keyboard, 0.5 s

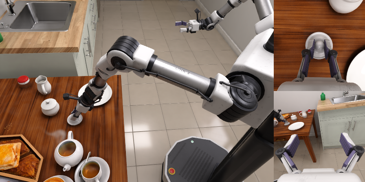R 294 602 1174, -99 8 -13, -13 9 99, 96. L -290 815 595, -57 82 -4, -7 0 100, 23. Camera 1610, 3 72 69, 100 -4 0

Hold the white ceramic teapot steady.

L> d1 r2 z32
